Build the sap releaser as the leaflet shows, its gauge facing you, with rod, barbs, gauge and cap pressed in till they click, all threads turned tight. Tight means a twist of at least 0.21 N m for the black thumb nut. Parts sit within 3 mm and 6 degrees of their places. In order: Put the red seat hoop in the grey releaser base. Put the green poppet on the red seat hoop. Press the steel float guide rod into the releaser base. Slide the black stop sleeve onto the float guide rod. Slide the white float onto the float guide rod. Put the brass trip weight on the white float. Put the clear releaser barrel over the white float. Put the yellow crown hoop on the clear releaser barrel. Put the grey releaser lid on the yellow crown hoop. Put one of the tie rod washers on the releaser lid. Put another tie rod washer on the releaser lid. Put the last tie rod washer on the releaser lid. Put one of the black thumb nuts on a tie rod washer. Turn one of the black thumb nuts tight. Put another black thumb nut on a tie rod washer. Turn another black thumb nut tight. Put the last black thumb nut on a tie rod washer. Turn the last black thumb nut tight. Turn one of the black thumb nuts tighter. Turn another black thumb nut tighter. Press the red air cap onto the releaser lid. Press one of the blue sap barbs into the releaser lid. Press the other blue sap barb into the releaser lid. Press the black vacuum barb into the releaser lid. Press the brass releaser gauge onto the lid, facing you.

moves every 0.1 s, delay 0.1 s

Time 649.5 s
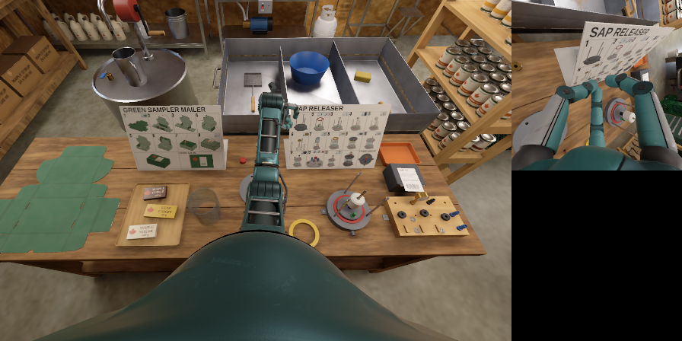C557 R532647403558574535569478431009t500493654i520511653m492504654e506622308 E501557

R475494511509515524500i495497500
R476492512509514524500i495497500m503498498
R476490513509514525500i495497500
R477487515509513525500i495497499
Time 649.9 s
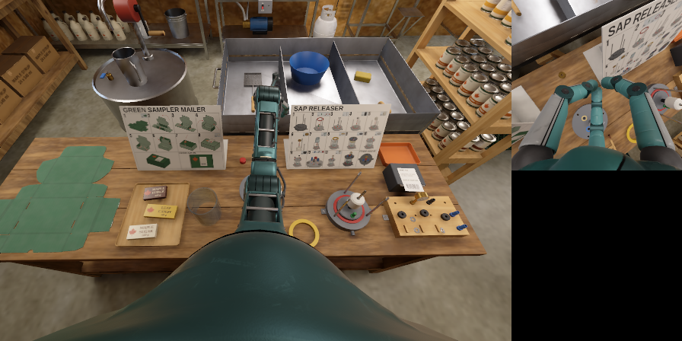C557 R520645408537586535554511416005t500493653i514508653m493504654e504619311 E501557

R478485516509513525500i495497499
R482483516508512524500i495497500
R484482515508510522500
R488483513507508518500i496497500
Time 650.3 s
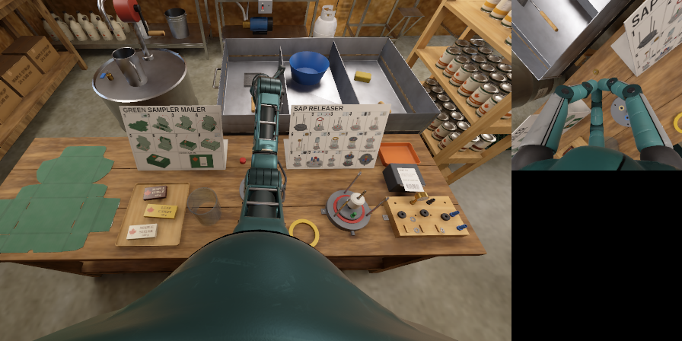C557 R511638415511591541528537411001t500493653i509505653m493504654e505616314 E501557

R491485510505506515500i498499499m504498498
R494489508504504512500t500504498i495497497m507496496
R496492505503503508500
R498495503502502504500
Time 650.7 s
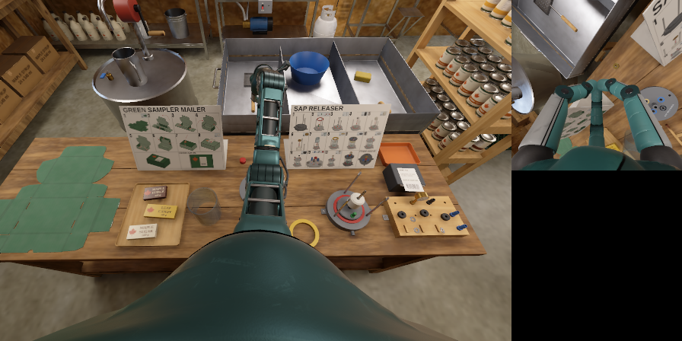C557 R506632420496588547512547413000t500493653i508504653m493504654e506613315 E501557

hold
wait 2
R500501500
R500504500e500504500
R500509500e500509500
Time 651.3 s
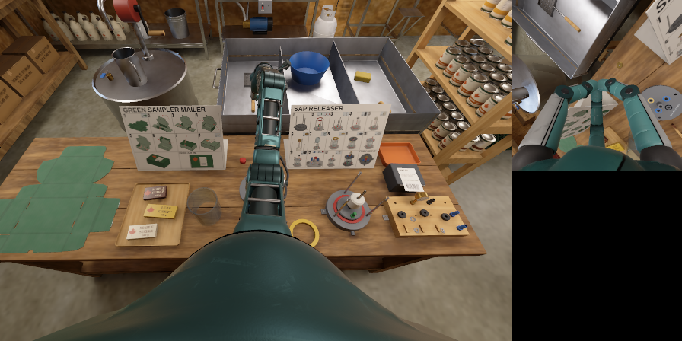C557 R506632420495587549510549413000t500493653i508504653m493504654e506613315 E501557

R500513500e500513500
R500516500t500504497e500517500
R500520500m506497496e500520500
R500524500e500522499
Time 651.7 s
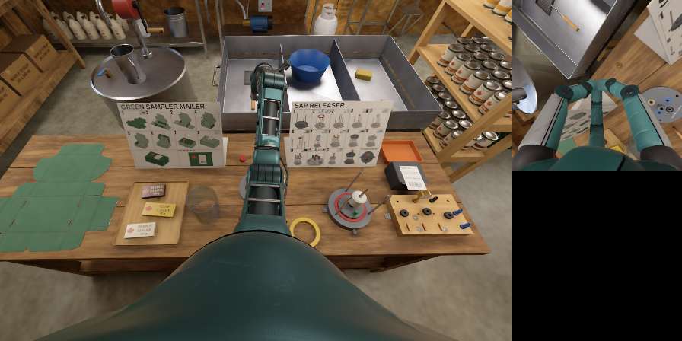C557 R506632420495587548510549413000t500493653i508504653m493504654e506613315 E501557

R500526500t500503498m505497497e500522499
R500523499e500521499
R500520499e500520500
R500520500e500520500
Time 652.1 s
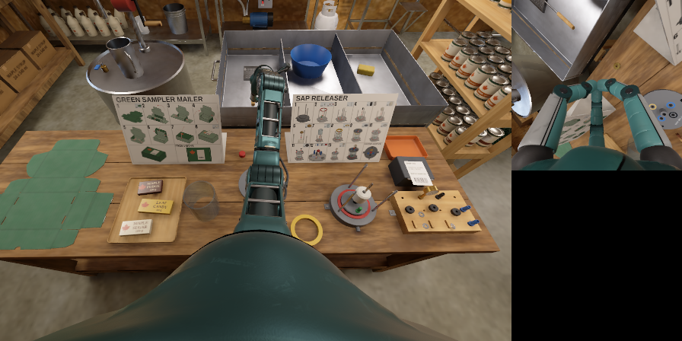C557 R506633420495587548510549413000t500493652i507504653m493504653e506614315 E501557

R500519500e500520501
R500519500e500520501
R500521500e500520500
R500521500e500519500
